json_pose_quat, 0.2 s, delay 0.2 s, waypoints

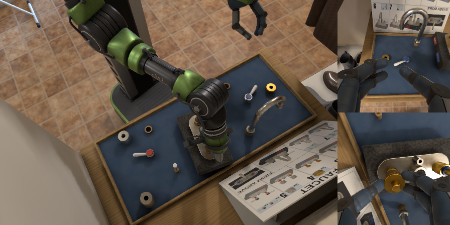R 655 -130 114, -13 2 -99, -93 35 13, 24, tips 0 -21 145, 12 20 146, -12 20 146. L 491 204 210, 74 -21 -64, -27 -96 0, 17, tips 0 18 145, 12 -17 147, -12 -16 147. Base. Camera 833 -324 914, -40 19 -90, 63 76 -12
{"right": {"position": [0.655, -0.130, 0.114], "rotation": [0.046, 0.570, -0.819, -0.047], "gripper": 0.024, "thumb": [0.000, -0.021, 0.145], "index": [0.012, 0.020, 0.146], "middle": [-0.012, 0.020, 0.146]}, "left": {"position": [0.491, 0.204, 0.210], "rotation": [0.058, 0.897, -0.122, 0.421], "gripper": 0.017, "thumb": [0.000, 0.018, 0.145], "index": [0.012, -0.017, 0.147], "middle": [-0.012, -0.016, 0.147]}, "base": [0.000, 0.000, 0.000]}

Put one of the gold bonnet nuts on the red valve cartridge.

{"right": {"position": [0.655, -0.130, 0.105], "rotation": [0.046, 0.560, -0.826, -0.048], "gripper": 0.009, "thumb": [0.000, -0.013, 0.141], "index": [0.012, 0.011, 0.144], "middle": [-0.012, 0.013, 0.144]}, "left": {"position": [0.491, 0.205, 0.210], "thumb": [0.000, 0.016, 0.145], "index": [0.012, -0.016, 0.147]}}
